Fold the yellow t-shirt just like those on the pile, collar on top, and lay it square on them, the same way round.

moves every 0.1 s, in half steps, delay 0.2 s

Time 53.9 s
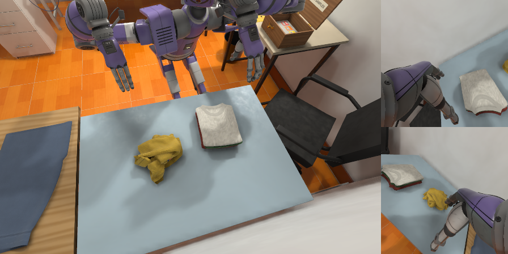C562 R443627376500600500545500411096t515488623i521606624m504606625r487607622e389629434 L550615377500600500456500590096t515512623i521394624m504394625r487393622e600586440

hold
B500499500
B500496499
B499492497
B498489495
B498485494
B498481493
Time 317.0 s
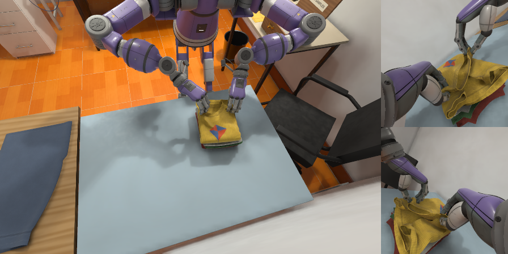C562 R520658362538589474562455436002t516541622i521558624m504559624r487556622e418612417 L551668370491595469513532594012t516463622i521438624m504435624r487437622e629611430

Lt500497499i500503499m500503499r500503500
Lt500497499
Lm500502500
Lr500501500
Lt500499500m500501500
Li500502500r500501500
Lt500498500m500502500
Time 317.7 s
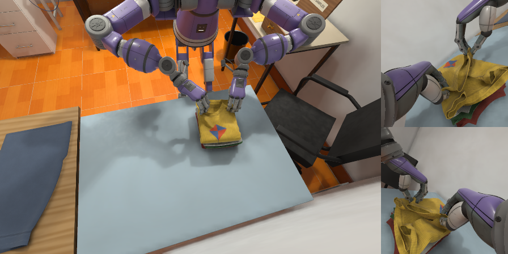C562 R520658362538589474562455436002t516541622i521558624m504559624r487556622e418612417 L551667370491595469513532594004t516459622i521442624m504440625r487443622e629611430

Lr500501500
Lt500497499i499503499r500501500
Lt500496499m500502499r500502500
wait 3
Li500503500
L500498500
R500500500501502501500 L500494500m500502500
R500498500503504503500 L501488499499500501500t500496499i500504499r500501500
R500496500503506503500 L503482500500500503500
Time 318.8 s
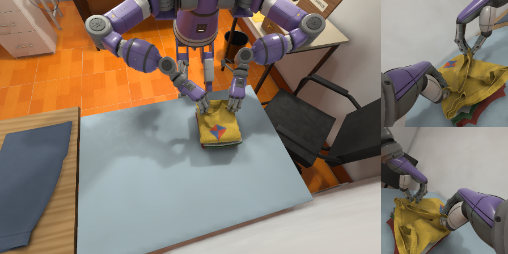C562 R520658362537589474562455436002t516541622i521558624m504559624r487556622e418612417 L551667370491595469513532594002t516459622i520443625m504441624r487444622e629611430

R500496500503508503500e504490493 L504480499m500502500
R500498500504508501500 L503480497500502503500t500495499i500504499r500501500e507480504
R501498499504508501500 L503480494
R500498500504506501500 L503480494499502501500i500505498m500502499r500501500
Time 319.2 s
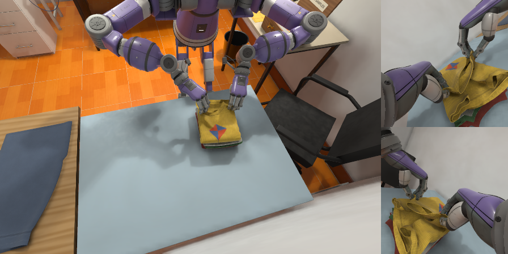C562 R520657362534590474559458431002t515541622i521558624m504559624r487556622e419610416 L551663370489594469513533594001t516458622i520443625m504443625r487445622e630608432

R499498501506506503500t501504499 L504482493t500494498r500502500
R499498501506506503500 L506482492499502501500m500503499
R499498501503506503500 L506484492499502501500
R499498501501504501500i500496499m500498500 L506486492
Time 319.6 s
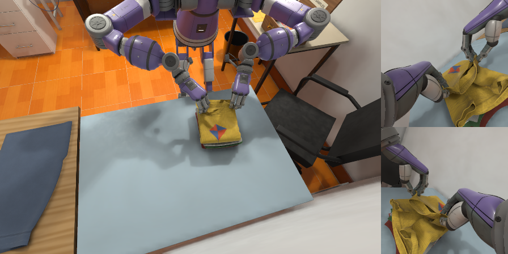C562 R520657363532592476557462427002t516541622i521558624m504559624r487556622e419609415 L552659368487594468514534593000t516458623i521443625m504443624r487447622e631606433

L503492494
R499500499500502500500t501505499r500499500
hold
Ri500496499m500498499
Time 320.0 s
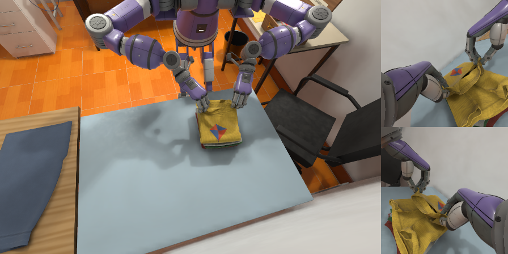C562 R519656363531592476555462426002t516541622i521558625m504558625r487556622e420609414 L553657367487594468514534593000t516458623i521443625m504444624r487448622e632605433

Rt500506498i500495499r500499499
Rm500497499
Rr500499500
hold
R500494497500502500500i499494498r500499500 L501494496500502500500
R501486493501504501500 L502488490
R503476486503508500500 L504478482499504501500
R503468480503512500500 L504472476500506503500
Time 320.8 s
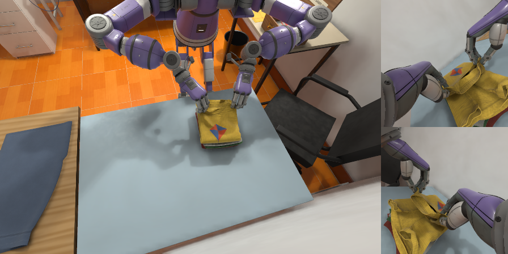C562 R519656362530592476554463425002t515541623i521558625m504558625r487554622e420608414 L553656367487594468515534593000t516458623i521443625m504444624r487448622e632604433

R504464476501512501500 L505468473501506501500
R504464476503512503500 L506466472501506501500
R503464475503512503500 L505466470500506503500e500472500
R505466473501512501500 L505470470
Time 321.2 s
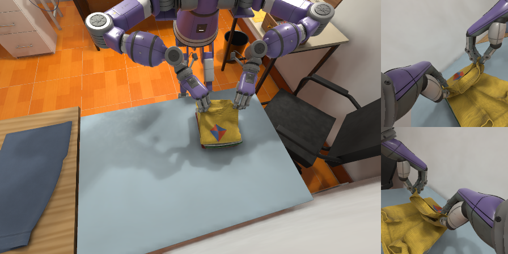C562 R520649358528593475548464420002t515541623i521558625m504558625r487554622e423605411 L553650362484594469518534592000t516458623i521443625m504444624r487448622e632600434

R506468472501508501500 L503470472501502499500
R505468470503506503500e516472487 L503470472503500500500
R505470470504504501500e519470487 L506472472503496500500
R506470469503504500500 L505472470503496500500
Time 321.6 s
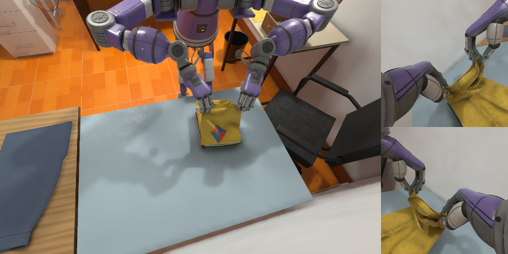C562 R521642352524594475543467416002t515541623i521558625m504558625r487554622e427600408 L554643355483594470520533592000t516458623i521443625m504444624r487448622e631594432

R505472468501504501500 L503474472504496499500
R503470466501504501500 L503472469
R505470465504502501500 L503474469503498500500
R506474466504502501500 L505474468503498500500
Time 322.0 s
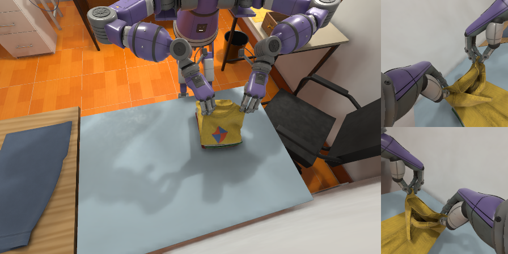C562 R522635345523595476541469414002t515541623i521558625m504558625r487554621e431596405 L555638349484595472517531594000t516458623i521443625m504444624r487448622e628590430

R506474466501502501500 L505474468504498499500
R505474465501502501500 L506476466
R505474465503500503500 L503476466503500500500
R505474462504500501500 L505478465504500499500e478478486
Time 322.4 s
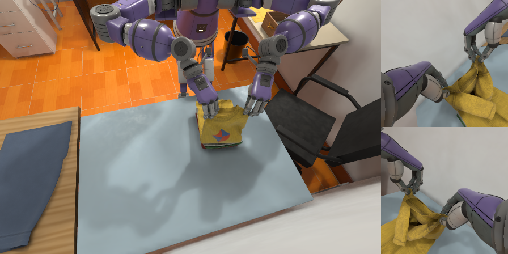C562 R523629338521595479540472413002t515541623i521558625m504558625r487554621e435593403 L556632342485595474516528595000t516458623i521443625m504444624r487448622e624587427

R505478462e527482488 L505480465
R505480462501500501500 L506480463503500500500
R505480462503500503500t501507498 L505480462504500499500
R506488460 L505488462504500499500
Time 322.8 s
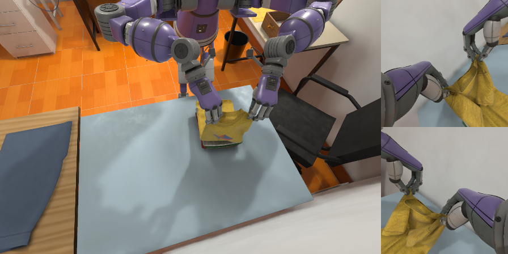C562 R524624329520596481540474412002t515541623i521558625m504558625r487554621e441589400 L557627334485596476517526595000t516458623i521443625m504444624r487448622e619583423

R505486459503500500500 L505486462503498500500
R505488459504500501500m501497499r500499500 L506486460503498500500
R503490463 L503488466503500500500
R505492470 L503494475
